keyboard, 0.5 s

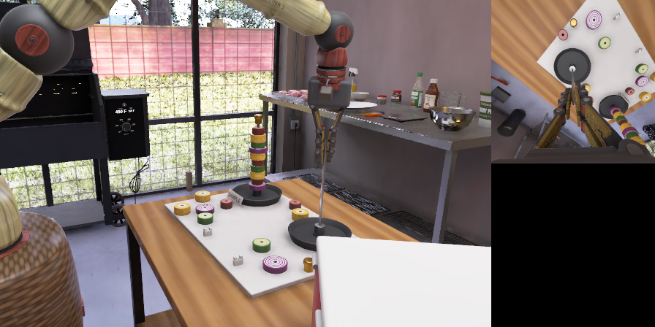R 190 255 942, 2 99 13, -97 -1 24, 7. Camera 487, 0 29 96, 100 -1 0

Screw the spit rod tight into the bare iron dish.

> d3 s6 k1 e60
